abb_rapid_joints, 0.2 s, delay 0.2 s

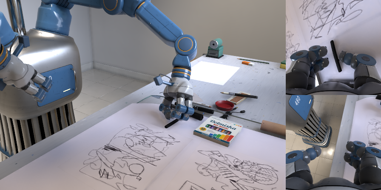R joints 7 40 -25 98 29 66 -53, 420 -251 917, -17 60 -78, 98 18 -7, 50, tips 0 -37 108, 15 35 110, -16 35 110. L joints -1 86 -16 36 35 55 -45, 675 46 788, 14 -53 -83, -88 33 -35, 21, tips 0 23 108, 15 -21 109, -16 -21 109. Torso joints 176. Camera 1008 -589 1169, -53 75 -40, 82 58 0
T_ROB_R: MoveAbsJ [7.0,39.9,-25.5,98.1,28.8,66.3,-53.4], vmax, fine, tool0;
T_ROB_R: g_MoveTo 49.7;
T_ROB_R: Set_thumb [0.0,-37.1,108.4];
T_ROB_R: Set_index [15.3,35.1,109.8];
T_ROB_R: Set_middle [-15.6,35.3,109.6];
T_ROB_L: MoveAbsJ [-1.4,85.9,-15.9,35.8,35.1,55.1,-45.3], vmax, fine, tool0;
T_ROB_L: g_MoveTo 21.2;
T_ROB_L: Set_thumb [0.0,22.7,107.9];
T_ROB_L: Set_index [15.4,-21.3,109.1];
T_ROB_L: Set_middle [-15.6,-21.0,109.3];
Set_torso [176.3];

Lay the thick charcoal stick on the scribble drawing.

T_ROB_R: MoveAbsJ [7.0,40.0,-25.5,98.0,28.8,66.4,-53.3], vmax, fine, tool0;
T_ROB_R: g_MoveTo 49.9;
T_ROB_R: Set_thumb [0.0,-37.2,108.3];
T_ROB_R: Set_index [15.3,35.3,109.8];
T_ROB_R: Set_middle [-15.6,34.6,109.8];
T_ROB_L: MoveAbsJ [-1.0,87.6,-15.8,33.7,35.0,55.3,-45.1], vmax, fine, tool0;
T_ROB_L: g_MoveTo 21.4;
T_ROB_L: Set_thumb [0.0,22.5,107.8];
T_ROB_L: Set_index [15.4,-21.7,108.8];
T_ROB_L: Set_middle [-15.6,-21.1,109.3];
